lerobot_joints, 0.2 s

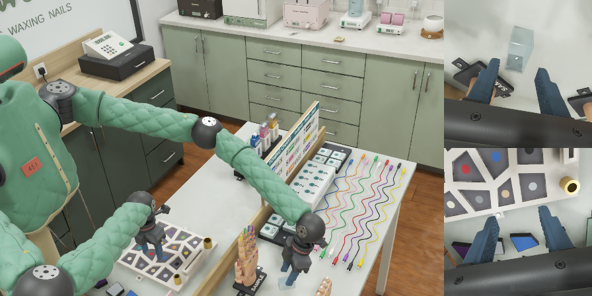R joints 94 30 -116 130 -104 70 24, 514 -23 122, 0 0 -100, 98 -21 0, 50. L joints 77 14 -93 49 102 -86 62, 952 47 59, -31 -16 -94, 48 -88 -1, 45. Torso joints 801. Base. Camera 1163 -902 1246, -31 76 -57, 94 32 -9
{"right_j1.pos": 93.8, "right_j2.pos": 30.2, "right_j3.pos": -115.6, "right_j4.pos": 129.7, "right_j5.pos": -103.6, "right_j6.pos": 70.1, "right_j7.pos": 23.5, "right_grip.pos": 46, "left_j1.pos": 77.2, "left_j2.pos": 14.1, "left_j3.pos": -93.2, "left_j4.pos": 49.4, "left_j5.pos": 102.5, "left_j6.pos": -86.1, "left_j7.pos": 62.4, "left_grip.pos": 41, "t1.pos": 800.5, "forward.pos": 0.0, "left.pos": 0.0, "turn_left.pos": 0.0}

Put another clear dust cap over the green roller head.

{"right_j1.pos": 93.8, "right_j2.pos": 30.2, "right_j3.pos": -115.6, "right_j4.pos": 129.7, "right_j5.pos": -103.6, "right_j6.pos": 70.1, "right_j7.pos": 23.5, "right_grip.pos": 46, "left_j1.pos": 76.3, "left_j2.pos": 14.0, "left_j3.pos": -93.0, "left_j4.pos": 48.8, "left_j5.pos": 102.2, "left_j6.pos": -85.6, "left_j7.pos": 61.2, "left_grip.pos": 41, "t1.pos": 800.5, "forward.pos": 0.0, "left.pos": 0.0, "turn_left.pos": 0.0}
